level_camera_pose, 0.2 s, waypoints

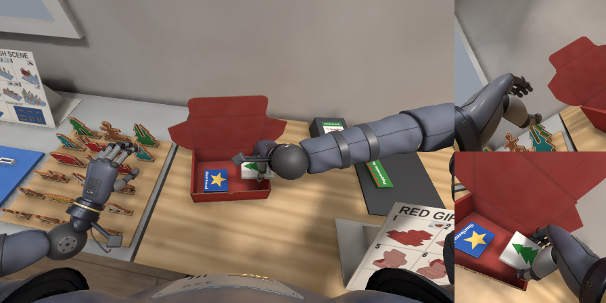R 99 530 310, -6 100 0, -1 0 100, 70, tips 16 1 125, 21 86 126, 4 86 125, -12 86 122, -27 84 109. L -254 450 280, 28 50 82, -16 86 -48, 55, tips 15 -12 124, 21 -82 125, 4 -82 125, -13 -82 122, -28 -84 109. Base. Head 0 56. Camera 1449, 0 82 57, 100 0 0
R525633328494600500499500600070t500500500i500500500m500500500r500500500l500500500 L437613320528550582484586452055t500500500i500500500m500500500r500500500l500500500 B500500500 E500500

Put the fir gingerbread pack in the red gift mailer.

R517641329493600500498500600056t500510500i500494500m500498500r500498500l500501500
